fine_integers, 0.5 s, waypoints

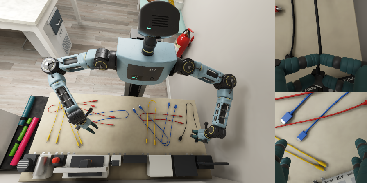R 362 -340 101, 0 0 -100, 43 90 0, 112, tips 19 -66 131, 19 66 131, -19 66 131, -19 -66 131. L 415 446 70, 2 0 -100, 33 94 0, 0, tips 19 3 108, 19 -7 108, -19 -17 107, -19 10 106. Base. Camera 541 -111 984, -46 11 -88, -1 99 13
36159,-34012,10094,6902,30605,-3,11170,1857,-6596,13111,1857,6578,13118,-1857,6580,13117,-1857,-6586,13115,41530,44577,6972,5258,30799,-30,0,1857,348,10829,1857,-725,10797,-1857,-1745,10722,-1857,977,10579,0,0,0

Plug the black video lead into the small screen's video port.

36167,-33984,10081,6900,30600,3,11170,1857,-6583,13117,1857,6567,13123,-1857,6567,13123,-1857,-6567,13123,46389,48821,3310,11,31114,28,0,1857,-735,9892,1857,972,9373,-1857,-240,9598,-1857,-256,9539,-3,-2,0
